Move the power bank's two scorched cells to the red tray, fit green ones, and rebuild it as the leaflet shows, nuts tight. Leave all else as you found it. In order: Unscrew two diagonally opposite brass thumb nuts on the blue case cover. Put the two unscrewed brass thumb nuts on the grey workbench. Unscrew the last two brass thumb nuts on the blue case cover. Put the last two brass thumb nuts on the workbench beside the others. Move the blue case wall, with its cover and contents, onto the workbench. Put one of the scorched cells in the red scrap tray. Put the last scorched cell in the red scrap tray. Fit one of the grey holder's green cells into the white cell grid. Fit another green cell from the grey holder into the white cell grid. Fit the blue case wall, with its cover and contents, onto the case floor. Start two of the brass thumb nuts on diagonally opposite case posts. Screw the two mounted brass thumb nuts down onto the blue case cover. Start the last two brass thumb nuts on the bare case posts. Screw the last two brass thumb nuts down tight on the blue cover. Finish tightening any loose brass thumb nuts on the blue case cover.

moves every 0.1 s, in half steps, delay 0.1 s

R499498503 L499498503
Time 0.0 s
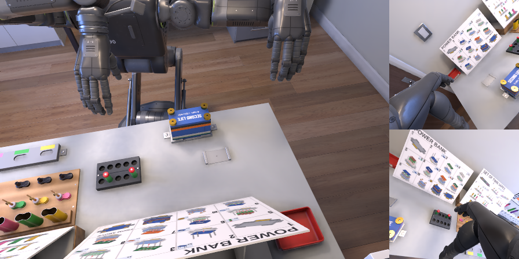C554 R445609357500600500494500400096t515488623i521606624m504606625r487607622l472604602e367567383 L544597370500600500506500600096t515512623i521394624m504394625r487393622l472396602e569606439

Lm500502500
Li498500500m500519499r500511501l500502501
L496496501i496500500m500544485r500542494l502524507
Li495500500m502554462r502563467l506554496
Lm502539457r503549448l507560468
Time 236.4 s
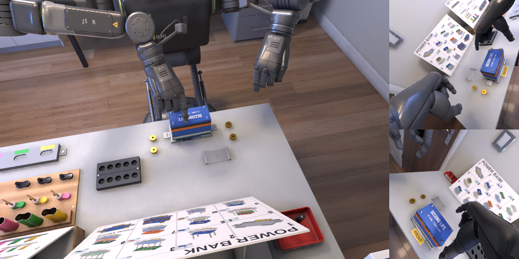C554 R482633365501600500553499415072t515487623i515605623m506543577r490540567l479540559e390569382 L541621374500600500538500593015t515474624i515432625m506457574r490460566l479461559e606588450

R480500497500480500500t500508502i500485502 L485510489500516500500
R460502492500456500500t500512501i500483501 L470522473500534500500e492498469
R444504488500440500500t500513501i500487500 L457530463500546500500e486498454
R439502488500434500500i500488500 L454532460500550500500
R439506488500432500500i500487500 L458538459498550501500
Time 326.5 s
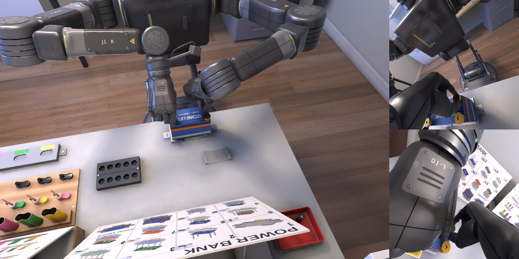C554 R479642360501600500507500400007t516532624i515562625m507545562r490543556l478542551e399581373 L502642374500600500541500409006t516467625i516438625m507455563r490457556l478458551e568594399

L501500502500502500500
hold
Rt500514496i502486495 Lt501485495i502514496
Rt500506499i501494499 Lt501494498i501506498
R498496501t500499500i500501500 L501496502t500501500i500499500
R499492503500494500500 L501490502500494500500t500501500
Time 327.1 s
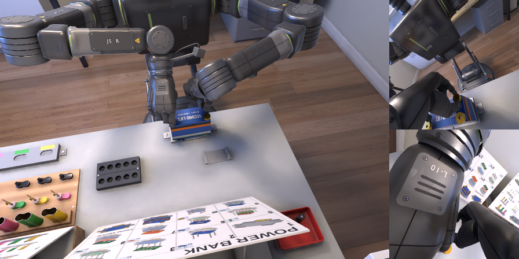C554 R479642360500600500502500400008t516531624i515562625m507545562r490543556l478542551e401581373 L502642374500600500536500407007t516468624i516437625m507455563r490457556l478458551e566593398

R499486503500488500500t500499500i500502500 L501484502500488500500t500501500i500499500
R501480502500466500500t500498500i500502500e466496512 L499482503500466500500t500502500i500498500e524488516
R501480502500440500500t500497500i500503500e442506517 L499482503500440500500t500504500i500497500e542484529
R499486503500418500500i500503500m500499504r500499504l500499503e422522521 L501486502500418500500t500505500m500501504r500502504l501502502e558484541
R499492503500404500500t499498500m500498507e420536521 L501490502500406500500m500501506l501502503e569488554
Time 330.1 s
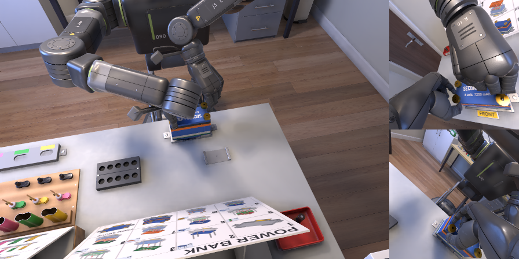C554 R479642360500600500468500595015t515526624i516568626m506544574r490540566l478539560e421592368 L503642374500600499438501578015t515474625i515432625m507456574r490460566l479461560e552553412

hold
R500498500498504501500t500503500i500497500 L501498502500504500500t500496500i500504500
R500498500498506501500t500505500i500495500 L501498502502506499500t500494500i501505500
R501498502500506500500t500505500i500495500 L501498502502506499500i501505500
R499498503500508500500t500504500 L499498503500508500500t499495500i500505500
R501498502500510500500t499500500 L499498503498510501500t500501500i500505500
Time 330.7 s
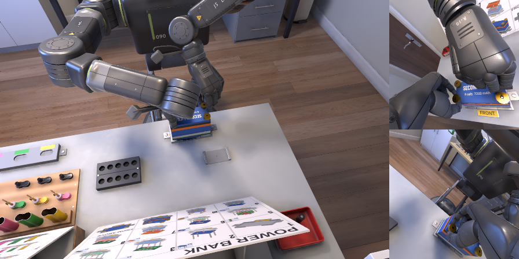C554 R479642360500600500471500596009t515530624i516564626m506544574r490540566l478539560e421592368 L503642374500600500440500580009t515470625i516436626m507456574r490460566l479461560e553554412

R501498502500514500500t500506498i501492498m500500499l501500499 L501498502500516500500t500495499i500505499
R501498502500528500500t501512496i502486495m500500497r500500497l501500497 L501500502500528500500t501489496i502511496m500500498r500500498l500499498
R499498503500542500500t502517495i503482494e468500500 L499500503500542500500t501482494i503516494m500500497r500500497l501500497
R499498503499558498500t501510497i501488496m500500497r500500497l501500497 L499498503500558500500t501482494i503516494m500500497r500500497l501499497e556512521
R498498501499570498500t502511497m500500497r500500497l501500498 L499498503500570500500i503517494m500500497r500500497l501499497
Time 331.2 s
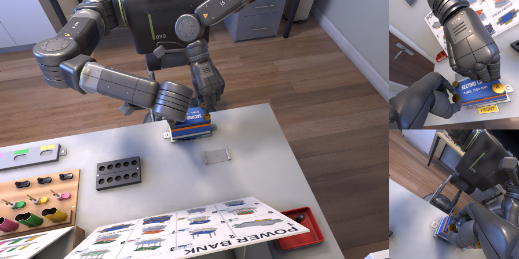C554 R479642360500600500492500600006t515532624i516562625m506544572r490540563l479539557e416593368 L503642375500600500459500591006t516468624i515438625m507456572r490460564l479461558e559555414

R498498501500576500500m500500497l500500498 L499498503500574500500m500500497r500500497
R501498502500576500500t503512497m500500497r500500497l500500498e434496512 L501498502500574500500m500500497r500500497l500500498e574532533
R501496502500574500500t503514496i502487496m500500497l500500498 L501498502501574502500m500500497r500499497l500500498
R499498503499574498500t503515495m500500497r500501497l500501498e432486519 L501496502501576502500e561530534
R498498501499574498500t503516495i502486495m500500497l500501498 L501498502500574500500m500500497r500499497l500499498
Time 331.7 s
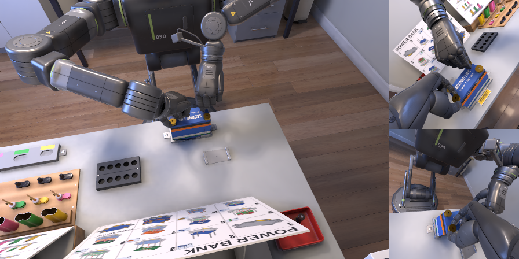C554 R479642360499600500555501584007t515531624i515562625m506544567r490540559l479539554e400591370 L503642375501600500523500597006t516468624i516438625m507456568r490460560l479460554e577561422

R498498501499572498500t503516495i503485495m500500497 L499498503500572500500
R498498501499572498500i503484495m500501498r499501498l500501499e448478525 L499498503498572501500m500500497r500499498l500499498
R499498503500570500500l500501499 L500498500499570503500e541572494
R499498503500570500500 L500498500500570500500e537596479
R498498501499572498500r500502499 L501498502500574500500m500499499r499498499
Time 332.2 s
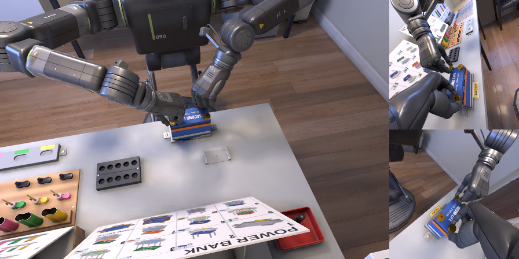C554 R479642360500600500595501532006t514532624i516562625m507545563r490542556l478541551e386585377 L502642375500600500577500563006t516468624i516439625m507456564r490458556l478459551e588572425

R498498501499574498500e490430534 L501498502500576500500
R499496503500576500500 L501498502500578500500
R499498503500570500500 L499498503500572500500
R499498503500562500500 L499498503500564500500
R498498501500558500500 L499498503498558501500e473518466
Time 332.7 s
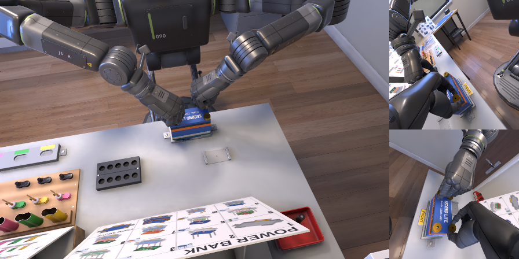C554 R479642360500600500595500468006t514532624i516562626m507545563r490543556l478541551e385566386 L503642374500600500600500502006t516468624i516438625m507455563r489457556l478458551e589590417

R497498503501558502500t505515495e540454518 L501498502498558501500
R497498503501562502500e520494496 L501498502499560498500
R498498501500566500500e513520478 L498498501499564498500
R498498501498570501500e522526470 L498498501499568498500
R500498500498576501500 L499496503500572500500
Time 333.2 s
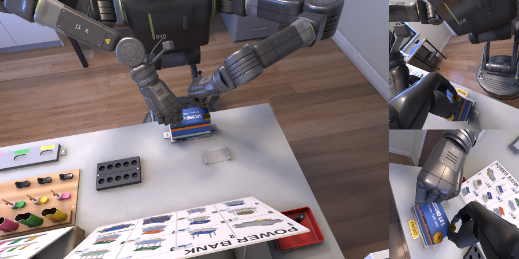C554 R479642360500600500565500424006t517532624i516562626m507545563r490543556l478541551e393557388 L503642374500600500586500450006t516468624i516438625m507455563r489457556l478458551e581594408

R501498502500576500500 L499498503500576500500
R501496502500568500500 L499498503499568498500e445498464
R499498503500554500500 L498498501499554498500
R499498503500534500500 L499496503499534498500e470490484
R501498502500516500500t501516495
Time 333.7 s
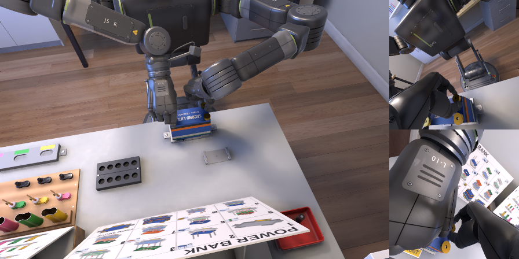C554 R479642360500600500509500400007t517532624i516562626m507545563r490543556l478541551e406556385 L503642374500600500542500409006t516468624i516438625m507455563r489457556l478458551e568595399

hold
L499498503500500500500
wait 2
R498496501t501508498i501492498 L499496503t500492498i501509497
R498494501t500501500i500499500 L499494503t499500500i500501500
R499488503500494500500t500499500i500501500 L500488500500494500500t500501500i500499500
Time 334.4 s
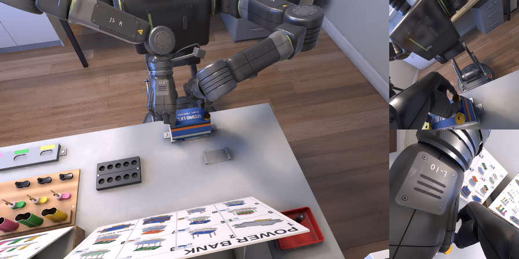C554 R479642360500600500502500400008t517531624i516562626m507545563r490543556l478541551e408556385 L503642375500600500536500407007t516469624i516438625m507455563r489457556l478458551e567594398

R499482503500484500500t500499500i500502500 L500482500500484500500t500501500i500498500
R499480503500460500500t500499500i500502500e455504507 L499480503500460500500t500501500i500498500
R499484503500436500500t500497500i500503500e433514505 L499484503499436498500t500503500i500498500e545486527
R498488501500420500500t499497500i499504500m500499505r500499502l501498503e420530504 L501488502500420500500t500504500i500497500m500501504r500502504l500501503e558484541
R499492503500412500500t499497500m500498507r500498506l500498505e418540501 L501492502500412500500m500501506r500501503e563486550
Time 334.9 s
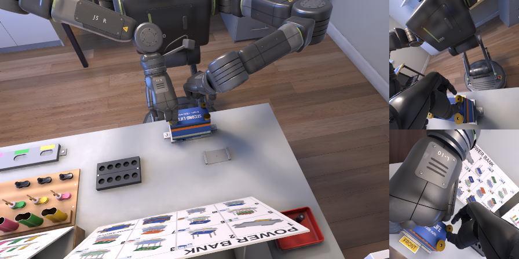C554 R479638360500600500536500407012t516528624i516566626m507545563r490543556l478541551e399557387 L503638374501600500566499425012t516472624i516434626m507455563r489457556l478458551e572592402

R501496502500412500500m500498508r500498504l500499504e431542500 L501496502500414500500m499500506r500502506l501502506e558486554
R500496500499418498500m500498504r500498506l500500502 L501496502498418501500t499501500i499499500m499500506r500500504
R500498500499424498500m500500502r500499505l501500502e451572481 L501498502499424503500m500500505r500500504l500500503
R501498502499426498500m500501502e459596469 L501496502499426503500m500501504r500500502l500500502
R498500501500424500500r500500502l500500502e475616460 L499498503500426500500m500500502r500500502
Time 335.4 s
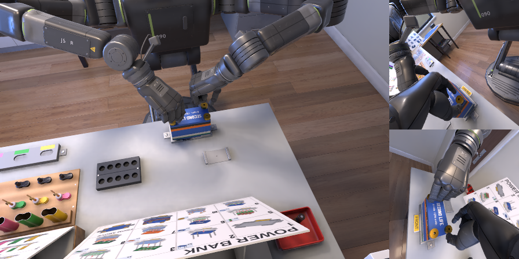C554 R479638360500600499590500456014t516526624i515568626m507542572r490540564l479539557e383569385 L503638374500600500599500490015t515474624i515432626m506456572r490458563l478460557e586588415

R498498501500424500500l500500502e491614463 L499498503500424500500m500500501
R498498501500424500500m500501501e510602466 L499498503500426500500m500500501r500501501l501500501e503438540
R499498503500426500500 L499496503498426501500r500501501e487418538
R499500503500426500500l501500501 L499496503498428501500
R501498502500428500500 L500496504500430500500r500501501
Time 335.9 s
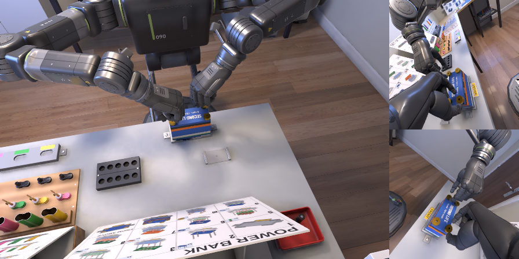C554 R479638360500600500598500522015t516526624i515568626m507544574r490540566l478539559e382594376 L503638374501600500584500554015t515474624i515432626m506457574r490459565l479461559e589573425

R501500502500432500500 L500498504501432502500e469450508
R501498502500432500500 L499500503500430500500e480484489
R501498502498424501500 L500500500500422500500e484514465
R501498502498412501500 L499498498500410500500e464506452
R501500502498402501500e593490480 L498496501500400500500
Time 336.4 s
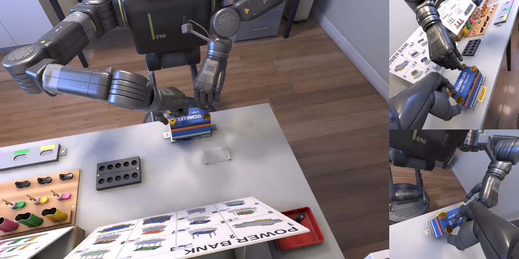C554 R479638360500600500563500578015t516526624i515568626m507544574r490540566l479539559e395600370 L503638375500600500533500594015t515474624i515432626m506457574r490460566l479461559e582564425

R500498500501394502500 L498496501500394500500
R498498501499402503500e591488491 L499498503497400499500
R499504503498416501500e572474497 L499504503499414498500
R499508503498438501500e548464502 L499508503501436497500
R501512502498458501500e534470504 L499512503502458499500
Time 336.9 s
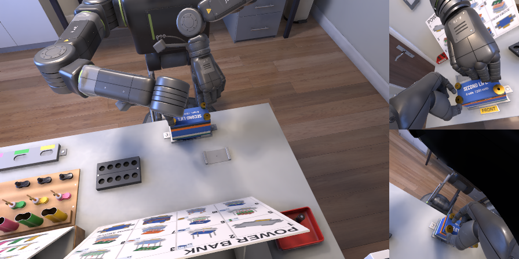C554 R479638360501600500484500599015t516526624i515568626m507544574r490540566l479539559e417597367 L503638374500600500452500587015t515474624i515432626m506457574r490460566l479461559e562557414

R501514502499476503500e521480504 L499516503500476500500
R501514502498488501500e514484503 L499514503500488500500
R499510503500496500500 L499510503
R498502501
R498500501500500500500
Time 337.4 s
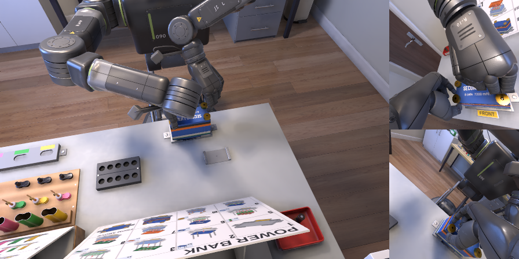C554 R479642360500600500468500595015t516526624i515568626m507544574r490540566l479539559e421591368 L503642375500600500438500579015t515474624i515432626m506457574r490460566l479461559e555557410

hold
Rt499501500i499498499 Lt500499500i500502500
R499496503500502500500t500505500i500493500 Lt500495500i500506500
R499496503500504500500t500505500i500494500 L501496502500504500500
R499498503500506500500t500505500i501494500 L501496502500506500500t500495500i501507500
R501498502500508500500t500501500 L501498502500508500500t500499499i500503499
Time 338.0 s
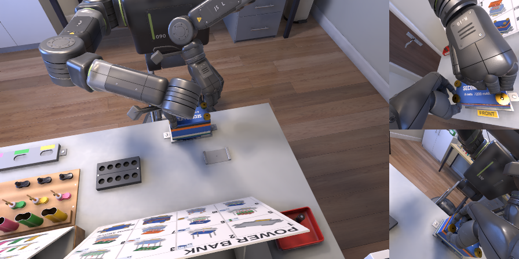C554 R479642360500600500470500595010t515529625i515564626m507544574r490540566l479539559e421592368 L503642374500600500439500579010t515471625i515436626m506457574r490460566l479461559e555557410

R501498502500510500500t500506498i501491497m500500499r500500499l500500499 L499498503500510500500t500493498i501509497m500500499r500499499l500500499
R501498502500512500500t501512496i502486495m500500497r500500497l500500497 L499498503500512500500t501486496i502514495m500500497r500500497l500500497
R499498503498522501500t501516495i502484494 L499498503500522500500t502483495i503517494
R499498503500536500500t502516495m500500497r500500497l501500497e474500500 L499496503500536500500m500500497r500500497l501499497
R501498502499552498500t502516495i502485495m500500497r500500497 L501496502500552500500i503517494m500500497r500500497e548508522
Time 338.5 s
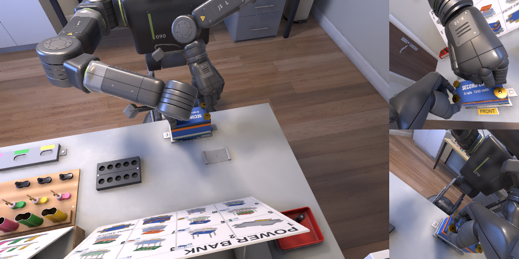C554 R479642360499600500481500598007t515530624i516561625m507544571r490540563l479540557e419592368 L503642375500600500449500586007t515469624i515438625m507457572r490460564l478461557e558557411

R501498502499566498500t503517495m500500497r500500497l500500498 L500496500498564501500t500484495m500500497l501499498
R499496503500574500500t503513496i502487496m500500497r500500497l500500498e438498506 L499496503498572501500m500500497r500500497l500500498
R499498503500576500500t504512497i502488497m500500497r500500497l500500498 L499498503500576500500m500500497l500500498
R498498501499574498500t504510497i502490497m500500497l500501498e432490514 L499498503500576500500m500500497r500499497l500500498e568532535
R498496501499574498500t504512497i502488496m500500497r500501498l500501498 L499496503500576500500
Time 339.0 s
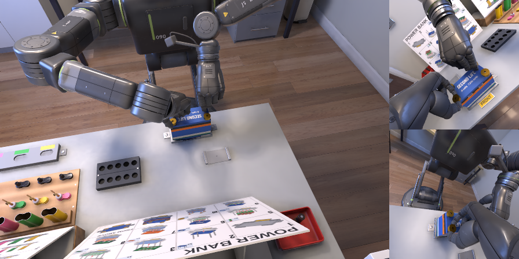C554 R479642360499600500538501592007t514531624i515561625m507544567r490540559l479540554e405591369 L503642374500600500504500600006t516469624i516439625m507456567r490460559l479460554e574563418

R496498501499576498500t503513496i502486495m500500497 L499496503500576500500m500500497r500499498l500499498
R496498501499576498500t503515496i502485495m500501498l500501499e439482525 L501498502500574500500e542530524
R498498501500574500500t504517495i503483494r499501499 L501498502501574502500
R498498501500572500500t504516495i502483494l500501499e454466529 L501496502501574502500m500499499r500499499e531552503
R498498501499572498500r500502499 L501498502501572502500e530572490
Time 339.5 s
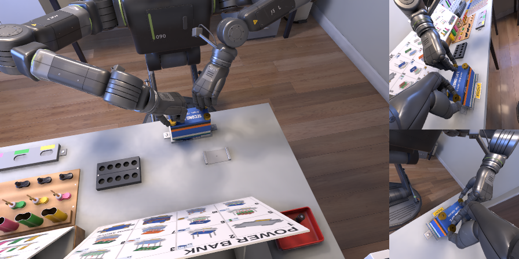C554 R479642360500600500588500548007t514531624i516561626m507545563r490541557l478541551e389587375 L503642375501600500566500575006t516469624i516438625m507456564r490459557l478459551e587570425

R496498501497574499500 L501498502500574500500
R496498501498576501500 L501496502500576500500r500498499
R496498501498576501500e509412539 L499498503502578499500
R498498501498572501500e540388546 L499498503502572499500
R498498501498564501500e567378553 L499496503500564500500
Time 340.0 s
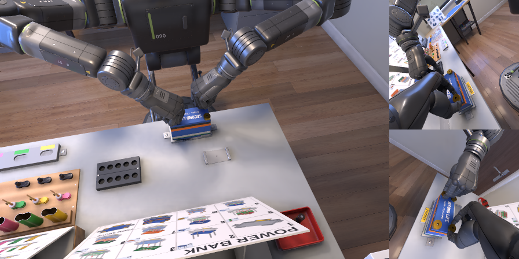C554 R479642360500600500598500482007t515531624i515561626m507545563r490543556l478542551e384571384 L503642374500600499599500517007t516468624i516438625m507455563r490457556l478459551e590587420

R498498501498558501500t503512497i502487496 L499496503500560500500
R496498501500554500500t502506499i501493498 L501498502502554499500
R497498503501550502500e557450533 L499498503502550499500
R497498503501550502500t501507498i501491497e520494503 L499496503500550500500e470508469
R498498501500558500500t502509497i502488496e501518480 L498496501500558500500
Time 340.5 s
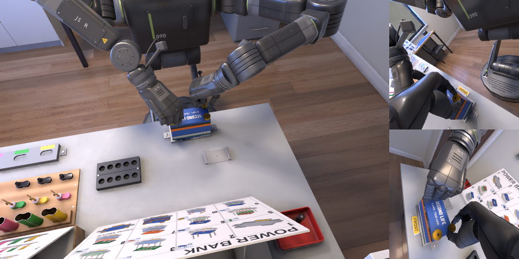C554 R479642360500600500577500436008t516531624i515563626m507545563r490543556l478542551e401546397 L503642375500600500594500466006t516468624i515438625m507455563r490457556l478459551e584594411

R498498501499568498500t502511497i502486496r499501500e504528468 L498496501499566498500
R499498503499576498500t502513496i503485495e517532461 L499498503499572498500
R499498503500576500500t502514496i503484495e529534458 L499498503499574498500
R499498503500564500500t502515495i503483494e533532463 L499496503500564500500e448494467
R499498503500550500500 L501496502502550499500
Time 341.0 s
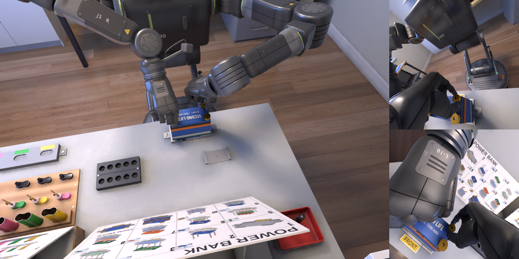C554 R479642360500600500526500404007t516531624i516562626m507545563r490543556l478542551e404552389 L503642375500600500558500418007t516468624i515438625m507455563r490457556l478459551e572595401

R499496503500530500500t502515495 L501496502499530498500
R499496503501512502500t501510497i500489496 L499496503499512498500
Rt501506499i500492498 Lt499485495i503518494
R499498503t501507498
Rt501509497i501490497
